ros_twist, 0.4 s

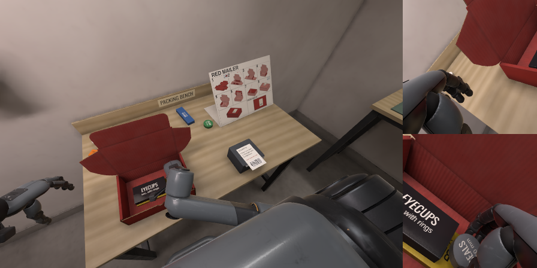R 414 -34 37, 0 -1 -100, 100 0 0, 47, tips 17 14 123, 26 78 125, 6 77 125, -15 71 121. L 433 319 152, 0 1 -100, -90 43 0, 82, tips 16 2 123, 28 -95 125, 6 -96 125, -17 -96 121. Base. Head -24 50. Camera 121 -32 652, 59 -26 -77, -41 -91 0

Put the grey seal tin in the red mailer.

right_twist: {linear: {x: -0.001, y: -0.001, z: -0.011}, angular: {x: 0.00, y: 0.00, z: 0.00}}
right_gripper: {position: 0.033}
right_thumb: {thumb_x: -0.003, thumb_y: -0.026, thumb_z: 0.006}
right_index: {index_x: 0.000, index_y: 0.014, index_z: 0.003}
right_middle: {middle_x: 0.000, middle_y: 0.011, middle_z: 0.002}
right_ring: {ring_x: 0.000, ring_y: 0.000, ring_z: 0.000}
left_twist: {linear: {x: 0.000, y: 0.000, z: 0.000}, angular: {x: 0.00, y: 0.00, z: 0.00}}
left_gripper: {position: 0.082}
left_thumb: {thumb_x: 0.000, thumb_y: 0.000, thumb_z: 0.000}
left_index: {index_x: 0.000, index_y: 0.000, index_z: 0.000}
left_middle: {middle_x: 0.000, middle_y: 0.000, middle_z: 0.000}
left_ring: {ring_x: 0.000, ring_y: 0.000, ring_z: 0.000}
cmd_vel: {linear: {x: 0.000, y: 0.000}, angular: {z: 0.000}}
head: {pan: 0.00, tilt: 0.00}
